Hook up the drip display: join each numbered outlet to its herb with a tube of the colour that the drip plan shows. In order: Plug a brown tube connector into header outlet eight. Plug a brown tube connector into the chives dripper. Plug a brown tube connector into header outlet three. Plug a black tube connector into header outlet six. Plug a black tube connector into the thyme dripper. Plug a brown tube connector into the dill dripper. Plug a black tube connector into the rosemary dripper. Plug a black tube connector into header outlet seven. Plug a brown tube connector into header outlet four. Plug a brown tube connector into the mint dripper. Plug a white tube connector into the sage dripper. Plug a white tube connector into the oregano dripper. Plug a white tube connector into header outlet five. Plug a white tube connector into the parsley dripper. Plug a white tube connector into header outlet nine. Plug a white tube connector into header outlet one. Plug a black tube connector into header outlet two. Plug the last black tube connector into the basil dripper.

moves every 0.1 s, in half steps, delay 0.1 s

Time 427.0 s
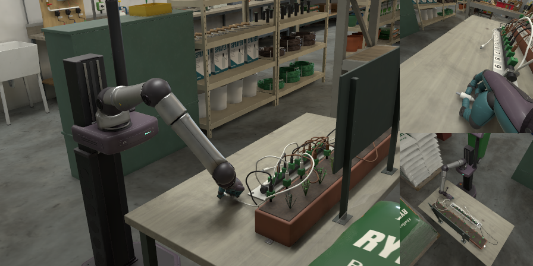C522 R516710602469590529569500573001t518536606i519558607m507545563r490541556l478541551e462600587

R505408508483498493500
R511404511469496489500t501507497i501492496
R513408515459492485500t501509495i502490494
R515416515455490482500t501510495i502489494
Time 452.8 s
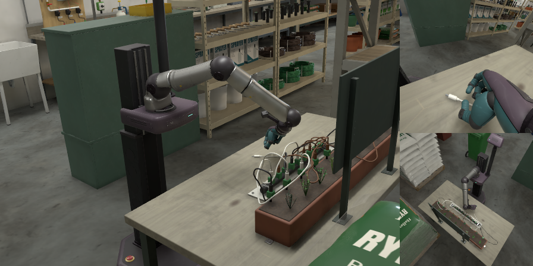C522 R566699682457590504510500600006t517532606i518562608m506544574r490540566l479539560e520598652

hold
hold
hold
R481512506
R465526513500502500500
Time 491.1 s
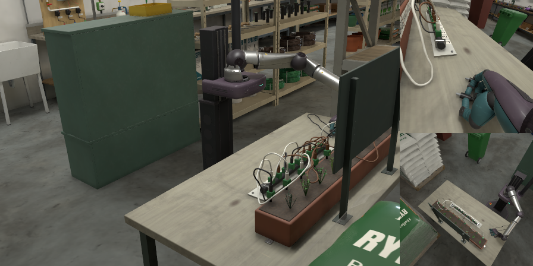C522 R668713735505591458401500487000t518535606i519557608m507544568r490540560l479540554e632634817

Rm500500497r500501497l500501498
R498496500
R498484500t501508496m500501498l500501498
R498466500t501509496i502491495m500501498r499501499
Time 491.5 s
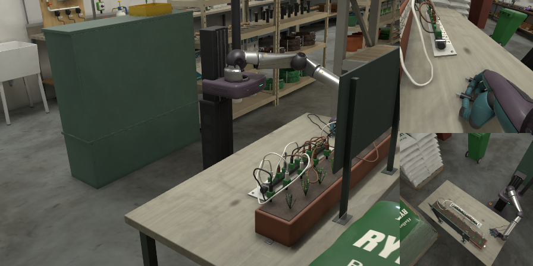C522 R668713735505591458401500487000t518535606i518557608m507544564r490541557l478541552e632634817

R494442498500498498500i502490495
R490424495500492498500t501510495r499501499
R481416488498480496500r500502499e491446555
R473418484499466494500i502490494
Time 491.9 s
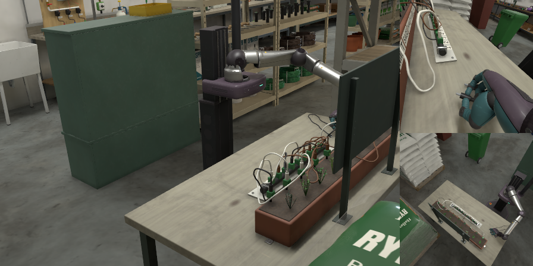C522 R668704735507591459401500484001t518535606i519557608m507545563r490542556l478542551e632629819

R469430483499456492500
R471442484499452492500
R473454486499452492500t501512494i502488493
R477458486497452492500t501514493i502486492
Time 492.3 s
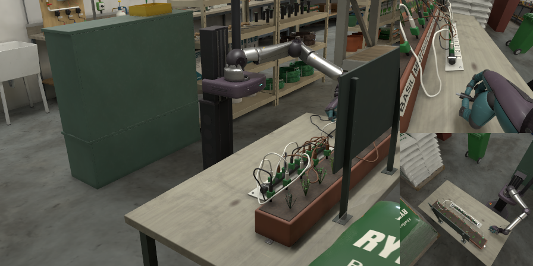C522 R664693732521590462408505461001t518535606i520557608m507545563r490543556l478542551e629618831

R477462486495450492500t501515491i502485490
R477462486495450490500t501516491i503484490
R475464486495450490500t502517490i504484489
R475466484495452490500t502518490i503483488
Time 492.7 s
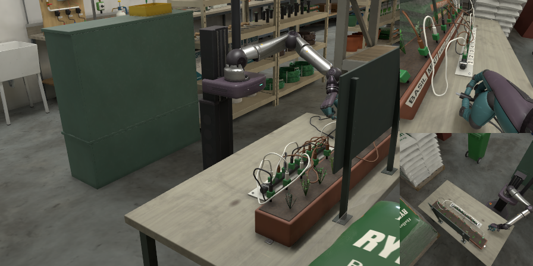C522 R661687730535588468423508437000t518535606i520557608m507545563r490543556l478542551e625608837

R475468484493452491500t501514493i502486491
R473468482493450491500t501509495i502491494m500501499
R472470480493450491500t501508496i502492495
R468472477493450491500
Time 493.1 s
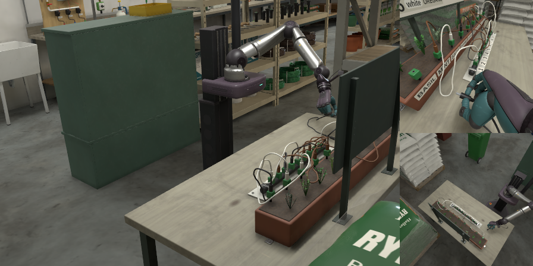C522 R658682727547585477443509418001t518535606i519557608m507545562r490543556l478542551e622593835

R468474477493452491500t501509496i502491494
R468474477491452493500m500500501
R470476477491450493500
R470476477490450495500
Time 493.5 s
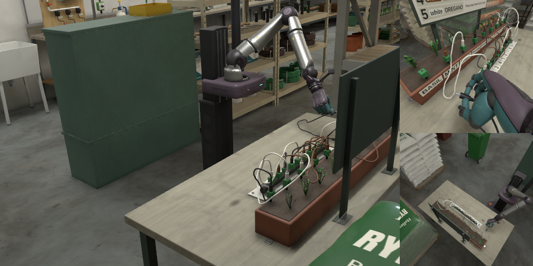C522 R653679724555582487468507406001t518535607i521557608m507546562r490543556l478542551e615572817

R470478475490450497500t501510495i500490494
R468480475490450501500t501512493i500488492
R468484477490450505500t501514492i501487491
R468486475489450509500t502516491i501485490e437474411
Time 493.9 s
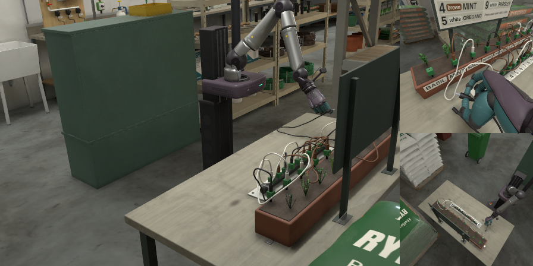C522 R649676721558582498495501400001t518535607i522557608m507546563r490543556l478542551e604560793

R466490475489452513500t502517490i500484489
R466492475487454517500t503518490i503483488
R466492475484456519500t502516491i503485489
R466492475482458519500t502512494i503488492m500500499
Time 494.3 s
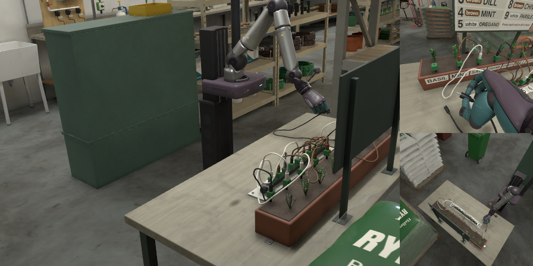C522 R644674717550586507522495403001t518535606i518557608m507546563r490543556l478542551e594556780

R468494475480458518500t501507497i502492495
R468494477478458518500
R468494477478458518500
R468494477476460518500
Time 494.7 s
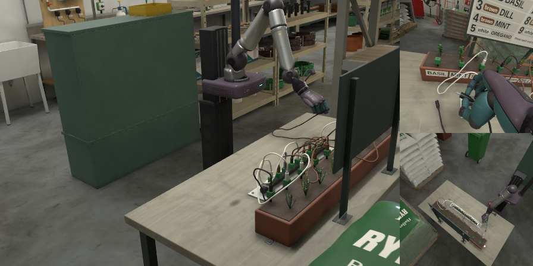C522 R638674713538592508545489412001t518535606i519557608m507546562r490543556l478542551e588555774

R470494477474460518500
R470494477474462518500
R470494477472462518500e500502494
R470494477473462516500e502504496
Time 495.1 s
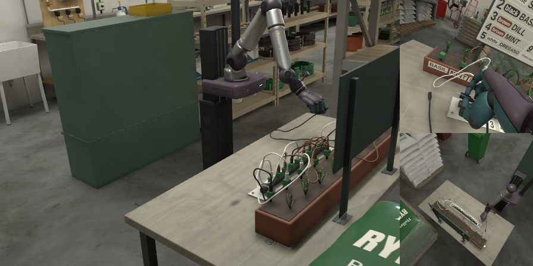C522 R633673709527596502565483426001t518535606i519557608m507546562r490543556l478542551e585554771

R470494479471462516500
R470494479471462514500
R470494479469462513500
R470494479469462513500
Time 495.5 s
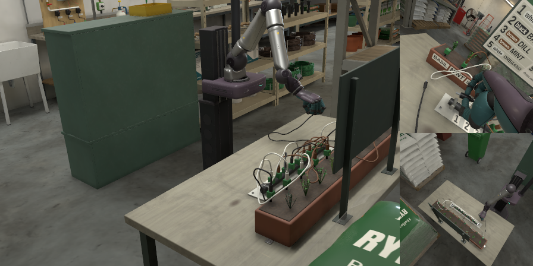C522 R628672705519598489582478448001t518535606i519557608m507546562r490543556l478542551e586555771

R470494479467462511500
R470494479467462511500
R470494479467462509500
R470494479467462509500
